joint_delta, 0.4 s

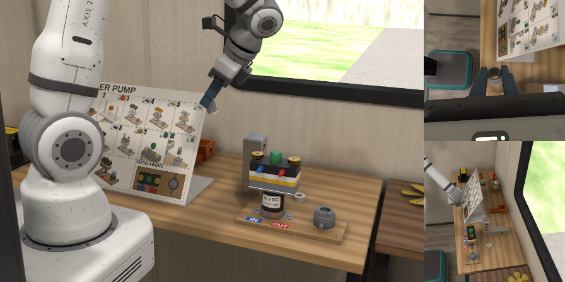R joints 30 10 119 32 70 34, 431 -88 304, 5 55 -83, 98 11 14, 23. Torso joints 597. Base. Camera -508 -542 566, 85 40 -33, 43 -90 1

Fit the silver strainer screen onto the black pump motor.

R605529485666440574498 B500500500
